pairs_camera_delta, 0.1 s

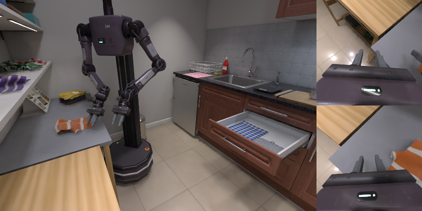R -459 127 1030, -23 91 -33, -95 -14 29, 34. L -270 120 987, -23 91 -33, -95 -14 28, 37. Base. Camera 1356, -2 -92 -39

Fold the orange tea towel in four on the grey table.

R: position x=+0 y=+0 z=+0 rotation rx=+0.0 ry=+0.0 rz=+0.1 | L: position x=+0 y=+0 z=+0 rotation rx=+0.0 ry=+0.0 rz=+0.1 | base forward=-4 left=+40 turn_left=-6.3
